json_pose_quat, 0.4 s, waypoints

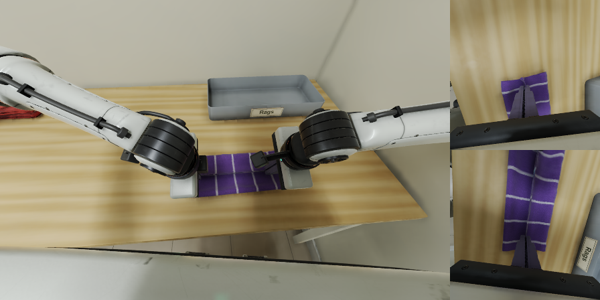R 384 -120 30, 33 5 -94, 93 12 34, 2. L 353 99 30, 33 4 -94, 94 12 33, 2. Base. Head 3 53. Camera 144 4 436, 60 3 -80, 5 -100 0
{"right": {"position": [0.384, -0.120, 0.030], "rotation": [0.110, 0.651, 0.740, 0.130], "gripper": 0.002}, "left": {"position": [0.353, 0.099, 0.030], "rotation": [0.113, 0.653, 0.738, 0.126], "gripper": 0.002}, "base": [0.000, 0.000, 0.000], "head": [0.052, 0.921]}

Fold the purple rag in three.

{"right": {"position": [0.383, -0.120, 0.027], "rotation": [0.111, 0.651, 0.740, 0.130], "gripper": 0.000}, "left": {"position": [0.352, 0.100, 0.027], "rotation": [0.113, 0.652, 0.739, 0.126], "gripper": 0.000}, "head": [0.053, 0.919]}
